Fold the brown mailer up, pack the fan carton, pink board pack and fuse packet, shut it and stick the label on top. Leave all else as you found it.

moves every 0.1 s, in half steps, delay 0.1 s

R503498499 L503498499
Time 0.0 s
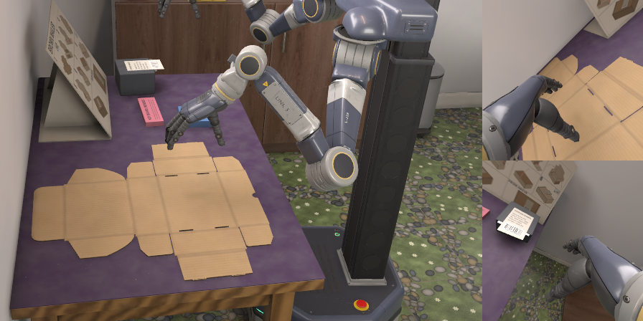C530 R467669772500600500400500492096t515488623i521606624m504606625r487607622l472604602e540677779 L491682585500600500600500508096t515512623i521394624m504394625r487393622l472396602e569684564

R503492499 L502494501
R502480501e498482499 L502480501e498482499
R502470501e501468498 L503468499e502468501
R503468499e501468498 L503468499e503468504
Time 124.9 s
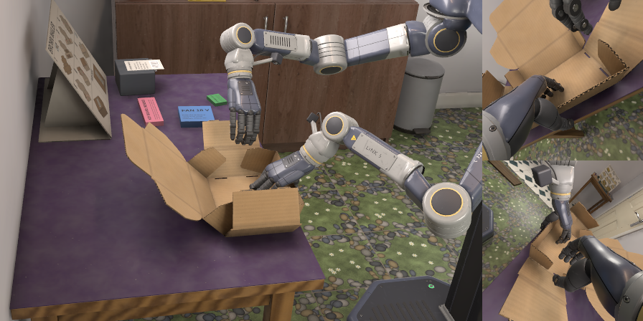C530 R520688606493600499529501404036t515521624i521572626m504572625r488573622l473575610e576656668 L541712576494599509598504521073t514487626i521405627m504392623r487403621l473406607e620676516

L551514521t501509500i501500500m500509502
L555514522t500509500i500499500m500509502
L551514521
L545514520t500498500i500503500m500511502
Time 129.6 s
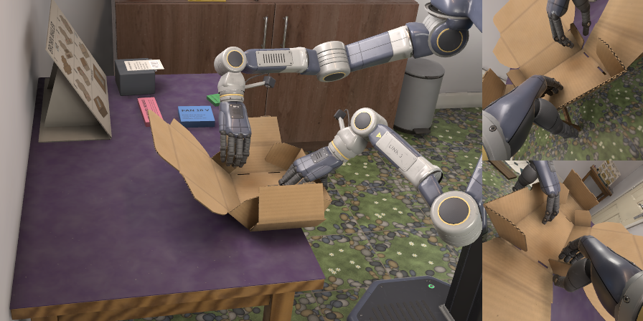C530 R516702603493600499525500403036t515521624i521572626m504572625r488573622l473575610e576658661 L557712582493599509598505521091t515507624i521400625m504401625r488400621l473401605e625680516

R498502502500498500500
Rt500506500i500494500m500495500r500494500 Lm500489502
R498502502500498500500t500504500i500494500m500495500r500494500l500495500 Ll500498499
R498502502500496498500t500504500i500494500m500495500r500494500 Lm500488501
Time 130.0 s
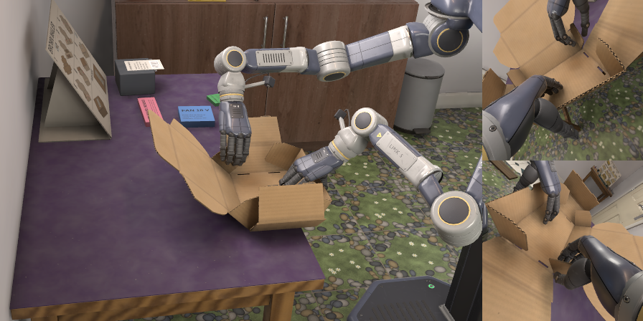C530 R516702604493600499526500403024t515528624i521566626m504567625r488566622l473571610e576658661 L557712582492599509598506521094t514509624i521398625m504401626r488398622l472400605e625680516

Rt500504500i500493500m500495500r500494500l500495500
R496502501500498500500t500504500i500493500m500495500r500494500l500494500
R495502503500498500500t500504500i500493499m500495500r500494500l500494500 Lm500487500
R497502504500498500500t500504500i500493499m500495500r500494500l500494500
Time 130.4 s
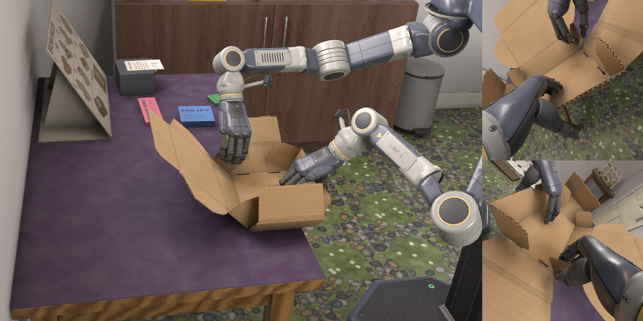C530 R516702604493600498528500404011t515532624i521557626m504560625r488558622l472564610e576657661 L557712582492599509598506521094t514509624i521398625m504400626r488398622l472399604e625680516

R498502502500498500500t500504500i500494500m500495500r500494499l500494500 Lm500486500
R500506502499498504500t500505500m500495500l500494500
R506508499496502518500t500505500m500495500l500494499
R515512499494506529500t500504499i500496499m500499500r500495500l500493499
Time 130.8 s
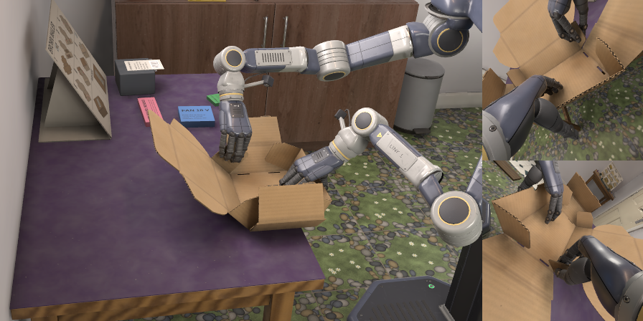C530 R516702604490599498529501404002t515536625i521552626m504554625r488552621l472556610e576658661 L557712583493599509598505521095t514509624i521398625m504399625r488398622l472399604e625680516

R518514500491506533500t502515494i499490496m500498498l500494500 Lm501486500
R519516498491506533500t503526488i498484493m500496496r500497499
R519520496491506533500t504531485i498483492m500494497r501495498e554560544 Lm501486500
R519524496490506529500t504529486m500496498e554556536
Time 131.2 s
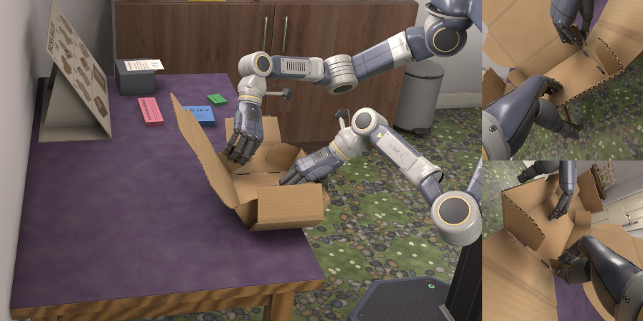C530 R519704604465593493524502403000t516538624i525550626m504551623r487550622l472550610e585672673 L558712583493599509598505521096t514509624i521398625m504397625r488398622l472399604e625680516

R520530494490510516500t502530486i494482492r501496498
R516538493493512505500i496481491m501496498r501495498l501498499
R509542494496508499500i496479490
R503544496 L498516498m500491500
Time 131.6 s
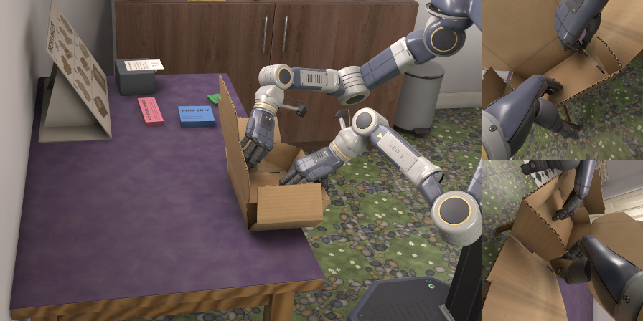C530 R523709603453588490517498402000t515539624i521552626m504551623r488548621l473548609e595683678 L558712583493599509598505521096t514509624i521398625m504393625r488398622l472399604e625681516

R500544498 L500480498m500497501
R500550498i497480491 L501442496m500500501e473468494
L504416493503500496500m500507501e472462488
L506416483501498506500m499509500e485470485
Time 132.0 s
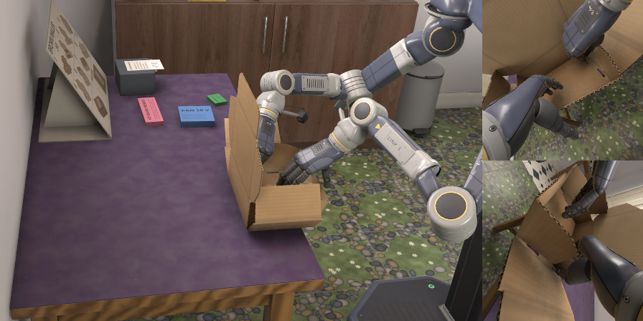C530 R523711602452587489516496401000t514539624i522551626m505550623r488548621l473548609e598685678 L558704582497599510598501521096t514509624i521398625m505388625r488398621l472399604e622678516

L506424471500492520500m499508500e504484478
L507430458500488531500e521494470
L509438449499488533500m500502500e532500466
L511450439502486531500e545506462
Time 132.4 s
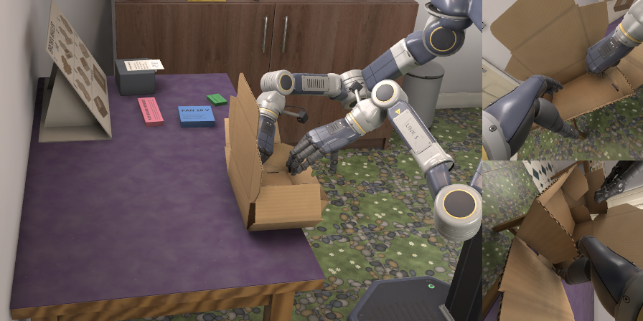C530 R523711602452587489516496401000t514539624i522551626m505550623r488548621l473548609e598685678 L560688575479597509595518527096t515509624i521398625m504397626r488398621l472399604e622673511

L517466428505480524500e559514461
L521484419507478518500e575522465
L524502415509476514500e594530471
L523518421509478514500e604536481
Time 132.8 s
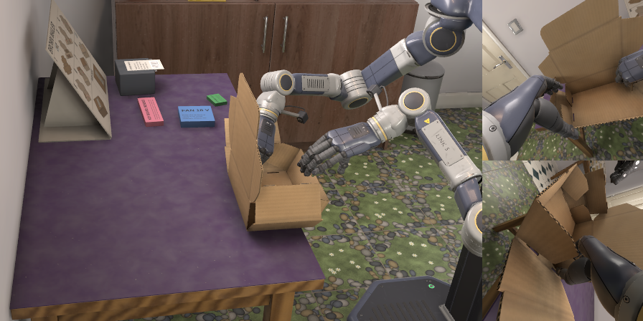C530 R523711602452587489516496401000t514539624i522551626m505550623r488548621l473548609e598685678 L564681559461592509585532541095t515509624i521398625m504398625r488398621l472399604e635676503

L520536435510480512500e603536495
L514552454508480510500e589534506
L507562477507484506500
L502558492504490503500
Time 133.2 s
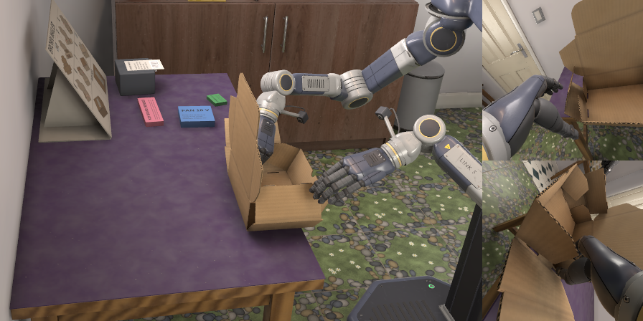C530 R523711602452587489516496401000t514539624i522551626m505550623r488548621l473548609e598685678 L568689546452587508574536556095t515509624i521398625m504398625r488398621l472399604e657684501

L498534498
L498512500500498500500
hold
hold
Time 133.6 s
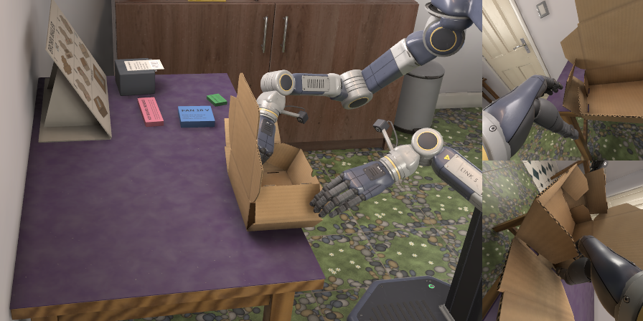C530 R523711602452587489516496401000t514539624i522551626m505550623r488548621l473548609e598685678 L568695546450586507572536559095t515509624i521398625m504398625r488398621l472399604e663687503

hold
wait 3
L480504506501500496500
L462506515499500494500
L456506517498500491500
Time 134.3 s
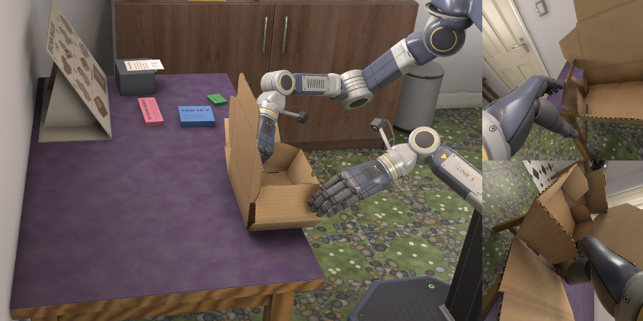C530 R523711602452587489516496401000t514539624i522551626m505550623r488548621l473548609e598685678 L566695547452587508573535559095t515509624i521398625m504398625r488398621l472399604e661687504

L456504513500502492500e445492507
L458502507499506494500e456486497
L460502504497510495500e467484493
L466502505493516494500e474478486
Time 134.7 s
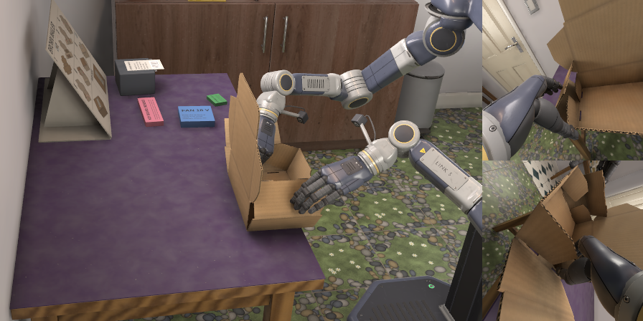C530 R523711602452587489516496401000t514539624i522551626m505550623r488548621l473548609e598685678 L557696549457590508576532556096t514509624i521398625m504398625r488398621l472399604e650686506

L471504510491524492500t501498501
L477504514490528488500
L482504517489530485500t502497501
L485504521485526483500i501500501
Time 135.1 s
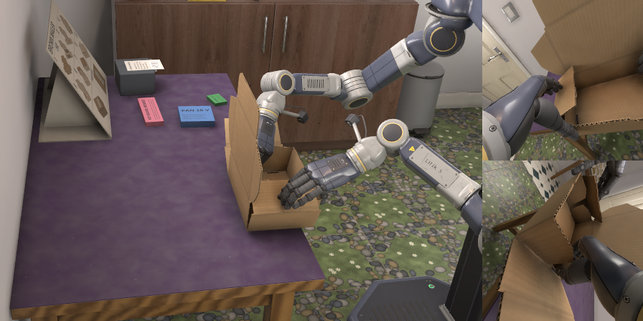C530 R523711602452587489516496401000t514539624i522551626m505550623r488548621l473548609e598685678 L552696552465593508587529539096t514509624i520398625m504398625r488398621l472399604e644681502

L485504521481520482500
L490504516488512489500
Lt501498501m501501500
Lm501502500
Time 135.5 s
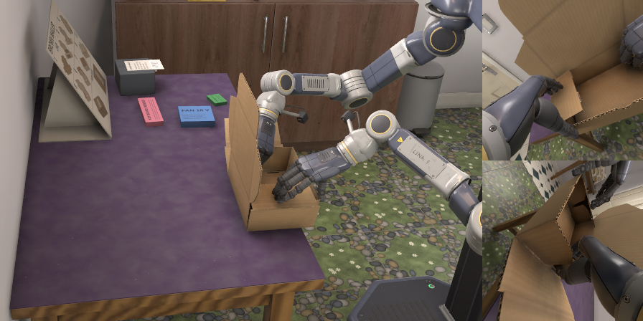C530 R523711602452587489516496401000t514539624i522551626m505550623r488548621l473548609e598685678 L551696555475597503594524526096t515508624i521398625m503397625r488398621l472399604e636674501

L496504499500500498500i500501500
hold
hold
R502528500503500495500 Li500501501m501503501
R504514501
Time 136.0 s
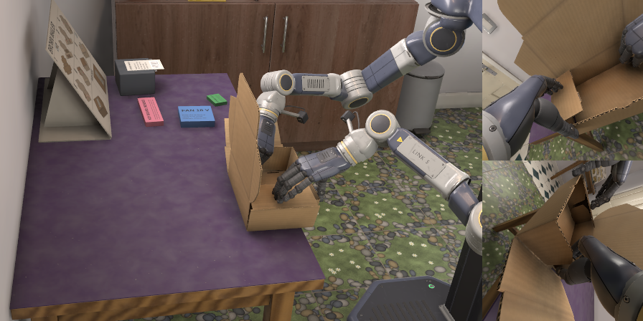C530 R523711602452587489516496401000t514539624i522551626m505550623r488548621l473548609e598685678 L551696555475597503594524526095t515508624i521398625m504397625r488398621l472399604e636674501

R504502501503500495500
R506490499501502496500 L500506500t501499500
R506490499 L502512500
L504518499e507500497
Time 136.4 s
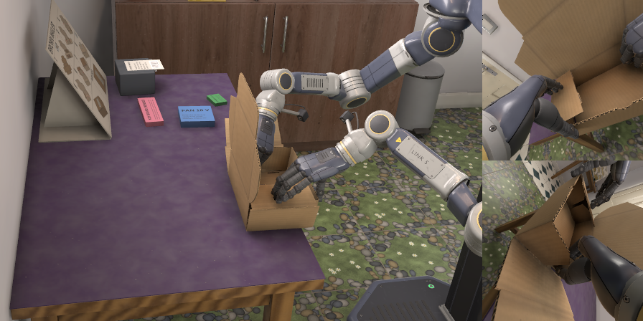C530 R523710603454588491514497401000t515539624i523552626m505551623r488548622l473548609e598685678 L550696555475597502594524526094t515508624i521399626m504398625r488398621l472399604e636674501

L507524497i500499500m500502501
L505528495t499501500
L503528496
Lm499506502
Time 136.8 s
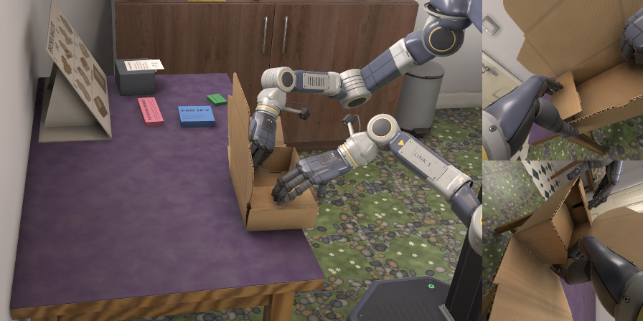C530 R524709603454588491514497401000t515539624i523551626m505551624r488548622l473548609e598685678 L551697554472596502593527525096t516507624i521398625m505395624r488398621l472399604e638675500

hold
Li499501500m498507503
Lm498508503
R502504498
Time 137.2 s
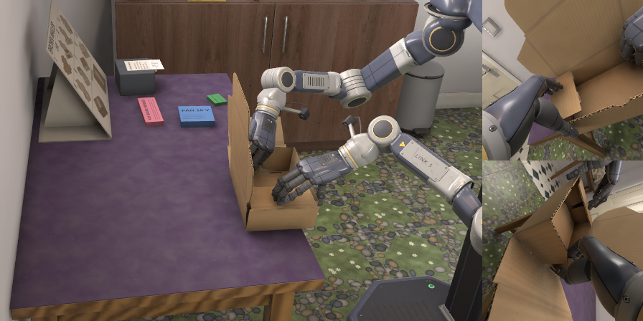C530 R524709603454588491514497401000t515539624i523551626m505551624r488548622l473548609e598685678 L551698554471596501593528525096t515508624i521398625m505395624r488398621l472399604e639675500

R504510499 Lm499508503
R505514497 L503526496i500500499m499509503
R505514497 L503530495i500499499
R505512497 Li500499498m498510503
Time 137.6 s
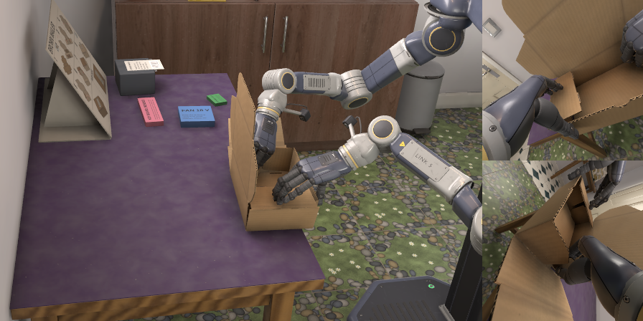C530 R524710603454588491514497401000t515539624i523552626m505551623r488548622l473548609e599685678 L551697555470596501593528525095t515508624i521400626m504396624r488398621l472399604e639675500

Li500497498
Li500498498m498511503
Li500498500m498512504
R498502498500500500500 Li500501501m498513503
